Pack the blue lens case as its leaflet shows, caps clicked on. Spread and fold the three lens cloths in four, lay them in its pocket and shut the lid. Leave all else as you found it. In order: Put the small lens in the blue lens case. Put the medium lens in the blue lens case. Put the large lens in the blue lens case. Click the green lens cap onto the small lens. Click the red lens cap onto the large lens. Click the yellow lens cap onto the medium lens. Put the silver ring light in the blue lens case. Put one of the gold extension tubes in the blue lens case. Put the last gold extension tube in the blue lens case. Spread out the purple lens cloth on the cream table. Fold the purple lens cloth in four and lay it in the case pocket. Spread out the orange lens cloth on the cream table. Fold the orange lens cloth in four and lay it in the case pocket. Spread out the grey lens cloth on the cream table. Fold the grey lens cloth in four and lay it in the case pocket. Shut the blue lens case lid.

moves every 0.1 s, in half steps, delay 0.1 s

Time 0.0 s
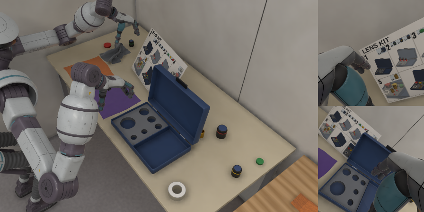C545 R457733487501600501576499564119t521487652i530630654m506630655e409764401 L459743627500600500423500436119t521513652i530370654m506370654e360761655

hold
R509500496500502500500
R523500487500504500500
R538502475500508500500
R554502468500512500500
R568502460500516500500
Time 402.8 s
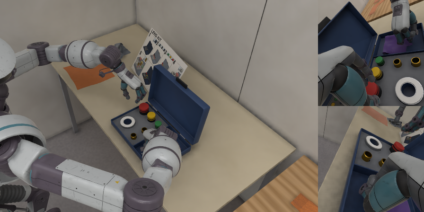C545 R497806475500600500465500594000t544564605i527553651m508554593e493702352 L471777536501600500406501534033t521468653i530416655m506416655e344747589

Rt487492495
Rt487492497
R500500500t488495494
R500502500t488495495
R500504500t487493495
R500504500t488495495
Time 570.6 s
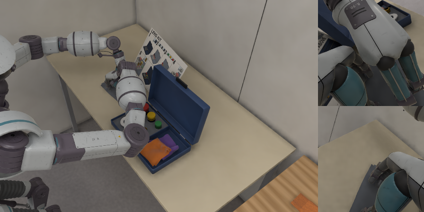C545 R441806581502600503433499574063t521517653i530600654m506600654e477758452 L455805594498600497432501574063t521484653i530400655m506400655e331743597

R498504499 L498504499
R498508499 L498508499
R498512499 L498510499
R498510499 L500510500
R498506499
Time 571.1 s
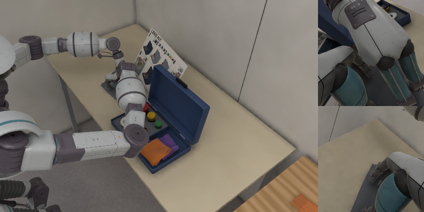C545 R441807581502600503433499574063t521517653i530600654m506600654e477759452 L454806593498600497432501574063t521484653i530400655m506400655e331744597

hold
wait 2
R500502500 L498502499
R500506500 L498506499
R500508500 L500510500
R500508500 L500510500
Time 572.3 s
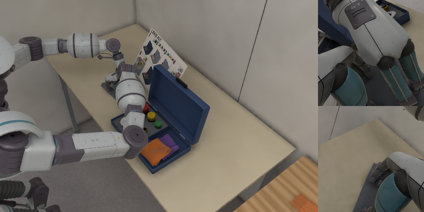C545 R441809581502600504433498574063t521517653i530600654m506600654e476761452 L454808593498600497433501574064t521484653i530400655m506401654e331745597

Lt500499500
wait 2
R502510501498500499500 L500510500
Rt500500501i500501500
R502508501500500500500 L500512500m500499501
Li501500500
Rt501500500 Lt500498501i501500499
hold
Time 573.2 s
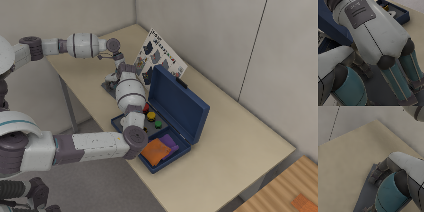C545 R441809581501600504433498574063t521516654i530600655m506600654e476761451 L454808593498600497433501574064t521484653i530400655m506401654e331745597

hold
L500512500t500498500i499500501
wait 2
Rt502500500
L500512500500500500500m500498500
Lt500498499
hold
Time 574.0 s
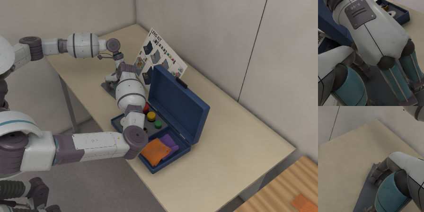C545 R441809581501600504433498574063t521516653i530600655m506600654e476761451 L454808593498600498433501574063t521484654i530400655m506401654e331745597

Li500500499
L500510500499500502500
hold
Ri500501499 Lt500500501
Lm500498501
hold
Rt500503500i500496501m500497500 Lt500497500i500503501m500503501
Rt500507500i500493501m500493500 L499512502t500493499i500507500m500507500
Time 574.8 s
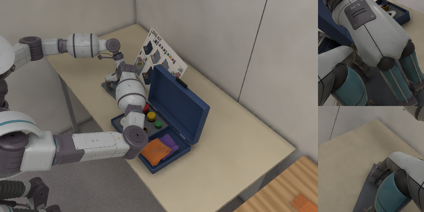C545 R441809581502600504433498574063t521516653i530600654m506600654e476761451 L454808593498600498433500574062t521483653i530400654m506400654e331745597

Rt500510500i500490500m500490500 Lt500490500i500510500m500510500
R503510499t500511500i500488500m500489500 Lt500489500i500511500m500511500
Rt500511500i500488500m500489500 Lt500490500i500511500m500511500
Rt501510500i500496500m500495500 Lt500491500i500504500m500505500
Rt501503500i500496500m500496500 Lt500497500i500504500m500505500
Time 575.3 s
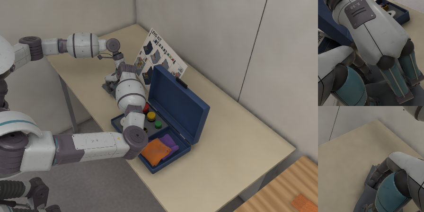C545 R441809581502600504433498574043t521525653i530589655m506588654e476761451 L454808593498600498433500574042t521474653i530412655m506411654e331745597

Rt501504500i500497500 Lt500496500
Rt501507498i500494499m500497499 Lt501496499m500501500
Rt502515496i500490497m500495498 Lt501487497i500507498m500503499
Rt502520495i500487497m500493498 Lt502480495i500512497m500506498
Rt501513497i500492498m500495499 Lt501484496
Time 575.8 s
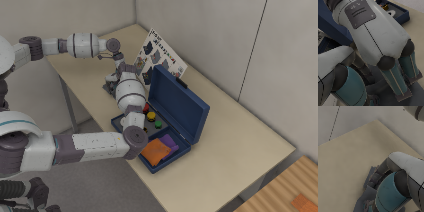C545 R441809581501600504433498574027t521534653i530581654m506582654e476761451 L454808593498600498433500574030t521468653i530418655m506417654e331745597

R502506501498500499500t500505499i500497500 Lt501493499i500505499m500503500
Rt500497501i500501501 Lt500502501i500500501
R502504501t499494502i500503502m500500501 Lt499505502i500498501m500499502
Rt499493502i500504502 Lt499506502i500498501
Rt499494502m500500501 Lt499505502m500500501
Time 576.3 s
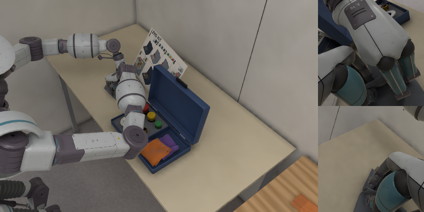C545 R441810581501600504433498574007t522546650i530571652m506576653e476761451 L454809593498600497433501574008t522454650i530428653m506424652e331745597

Lt500505502i500498501
Rt500497502i500504502 Lm500499501
Lt500505501
Rt500497501
Rt500498501i500502501m500499501
Rt500499500i500501500m500498500 Lt500502501m500500501
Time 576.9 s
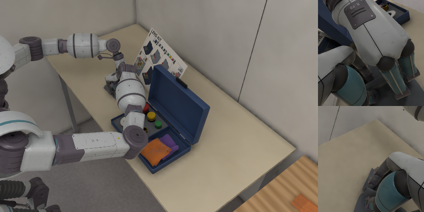C545 R441809581501600504433498574013t521541652i530573653m506576654e476761452 L454808593498600498433500574013t522458652i530426654m506424653e331745597

Rt501506498i500497499m500496499 Lt500495499i500504499m500502500
Rt502514496i500492498m500494498 Lt501488497i500508498m500504499
Rt502518495i500489497m500494498 Lt501484495i500511496m500505498
Rt501513496 Lt501487496i500509497m500504499
Rt501512496i500492498m500496499 Lm500503500
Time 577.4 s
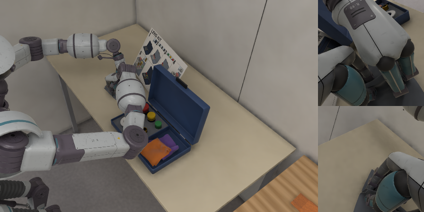C545 R441810581501600504433498574001t522548651i530569653m506570653e476761452 L454809593498600497433501574000t522450650i530431652m506428652e331745597

Rt501513495
Ri500491497m500496499 Lt501490496i500509497m500503499
Rt501514495m501496499 Lm500503499
Ri499491497
Ri499490497m500496499 Lt501489497m500503499
Rt501515495 Li499509497
Rm500496498 Li499510497m500503499
Ri500490496m501495498 Lt501489496m500504499
Rt501516494 Lt501488496
Li500511496m501504499
Lm501504499
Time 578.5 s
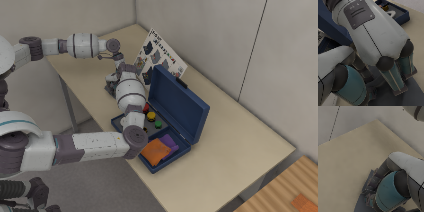C545 R441810581501600504433498574000t522548652i530568653m507568653e476761452 L454809593498600497433501574000t522450651i530431653m506430653e331745597

Lt501487495
hold
hold
hold
hold
Lm500504498
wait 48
R503500499 L500502500
R503492499 L500494500
R502480501 L502480501i499512496
R500468500 L500466500
R497460496 L499460497
R497458494 L497458496t501486495
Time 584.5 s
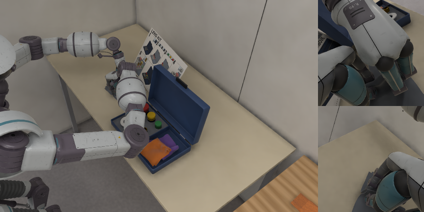C545 R441806581502600504433498574000t522548652i530568653m507567653e477759452 L454805593498600497433500574000t522450651i530431654m506431653e331744597

R497458494 L498458495
R498460492 L497458494
R496460491 L496460491500502500500m500505499e496478507
R495460488500502500500 L496458491
R493458487e513478493 L496458486
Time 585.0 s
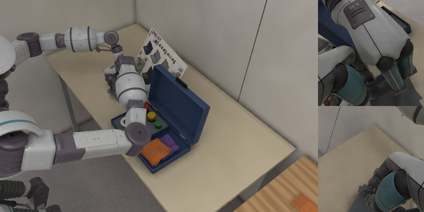C545 R440794579502600504433498574000t522548652i530568653m507567653e479755451 L453793591498600498433500574000t522450651i530431654m506431653e329739599

R493458487e515476494 L496460486i499513495
R493458487499502502500 L496458486500502500500t501485495
R494462485 L496460486
R496460486 L495460488499502502500
R494460485 L493460487m500505498
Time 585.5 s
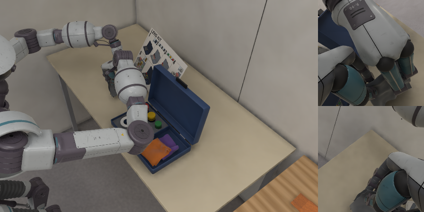C545 R439784576501600504434498575000t522548652i530568653m507567653e483750449 L452783588498600498434500575000t522450651i530431654m506432653e328735600

R493460487500502500500 L496458486498502499500e498480504
R493460487 L496460486e500478504
R495466488 L495464488i499514495
R497474489 L496472491
R497478494 L499478493500502500500t501485494
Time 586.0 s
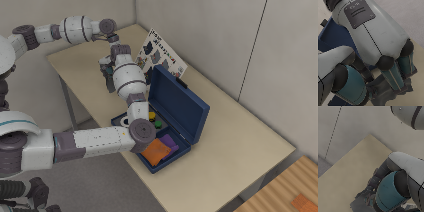C545 R437772572501600504435498576000t522548652i530568653m507567653e485745448 L450771584498600498435501576000t522450651i530431654m505432654e327730601

R498486495498502499500 L500486496m501505498
R499494497 L501492498t502484494
L500498500
hold
hold
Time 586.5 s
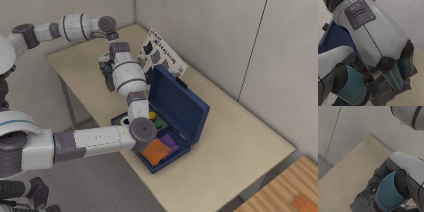C545 R437769571502600503436499576000t522548652i530568653m507567653e485743448 L450768583498600498435501576000t522450652i529431654m506433654e327729601

hold
hold
hold
hold
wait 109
R505496487 L506496489
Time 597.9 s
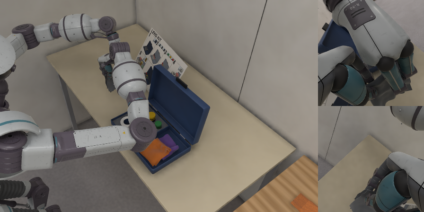C545 R437769571502600503435499576000t522548651i530568653m507567653e485743448 L450768583498600498435501576000t522450652i529431654m506433654e327729601

R512494474 L513494475
R519492458502502501500 L520490459500502500500
R524490447503502499500 L527488446501502498500
R530486437501502498500e524492436 L532486438503502499500e529492497
R533486431501502498500e525490429 L533486431503502499500e536490497
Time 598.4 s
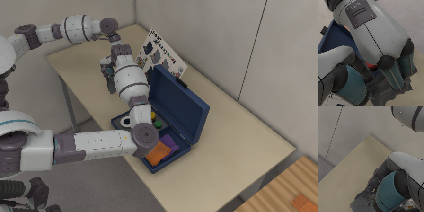C545 R440768565502600504436498577000t522548651i530568653m507568653e489744439 L453767577498600498436501577000t522450652i529431654m506433654e331730601

R534486430501502498500e522492426 L536484431502504496500e538494493
R534488430500502500500 L536488431e541496493
R536488433500502500500 L539488433501502498500
R541494433500502500500 L543494434501502498500
R544494435501502498500 L546494436
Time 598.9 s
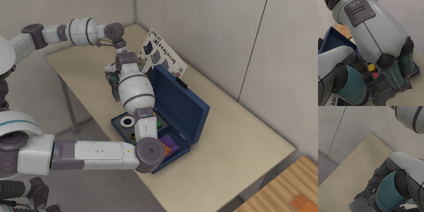C545 R450764545504600506438498578000t522548651i530568653m507568653e494742420 L463763556500600500438500578000t522450652i529431654m506433654e342728599

R546498436 L548498437501502498500
R545498438e505490428 L548498437502502496500e555496482
R548500437501502498500 L550500438e553492481
R548498437 L550498438
R548500437 L550500438501502498500
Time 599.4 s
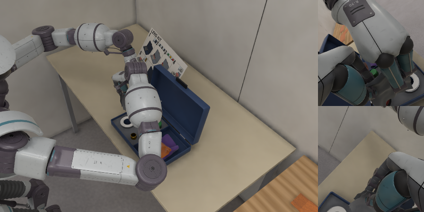C545 R463763528506600508439497579000t521548651i530568653m507568653e496741399 L476762539501600501439500579000t522450652i529431654m506433654e357727594

R549500440 L550498438502502496500
R549502440501500498500 L551500439e557494472
R549500440 L551500441e557492470
R550500438 L551500439501500498500e557494467
R551502439 L553502440502500496500e558498465
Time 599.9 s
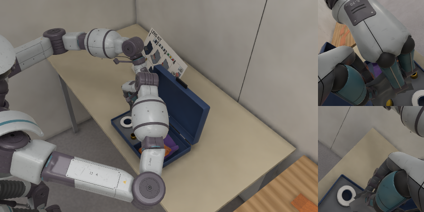C545 R476763511507599509439497579000t521548651i530568653m507568653e494739381 L490762522502600502439500580000t522450652i529431654m506433654e373726586

R552500442 L554500443e557496463
R552502442 L554504443e556496460
R552500442501502498500 L554500443
R551504441 L552502442501500498500
R552502442 L552500442502500496500
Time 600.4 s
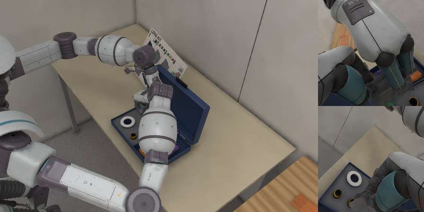C545 R490763495508599510439497579000t521548651i530568653m507568653e491736365 L504762506503600503439500580000t522450652i529431654m506433654e389725575

R552502442e486480454 L555502441e554490452
R552502442499500497500 L554502443
R552500442 L554502443502500496500
R552502442500500500500 L554502443
R552506442 L554504443
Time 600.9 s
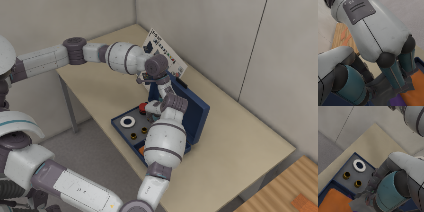C545 R505763479509599510439498580000t521548651i530568653m507568653e487732352 L519763490504600504440500580000t522450652i529431654m506433654e403724561

R554510443500500500500 L554508443e547488439
R553514445 L555514446e543468442
R552516446 L554514447e542456441
R552520446 L553520449e539464437
R550524450 L552524451
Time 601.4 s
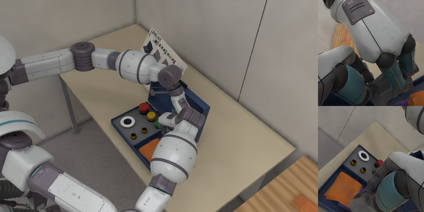C545 R519766464509599510439497579000t521548651i530568653m507568653e483730343 L533765475504600504440500580000t522450652i529431654m506433654e416718544

R545526456 L545526459
R535524465 L537524466
R522520476 L524520477
R513518484 L515518485
R504510493 L506510494
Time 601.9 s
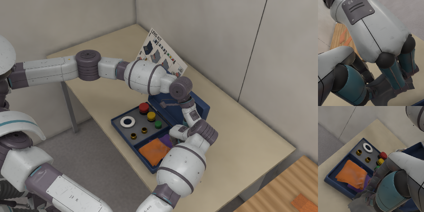C545 R530772454509599510439497579000t521548651i530568653m507568653e481730340 L544771465504600504440500580000t522450652i529431654m506433654e424719528

R501504498 L503504499501500498500
hold
hold
hold
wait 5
R496508503 L498504504
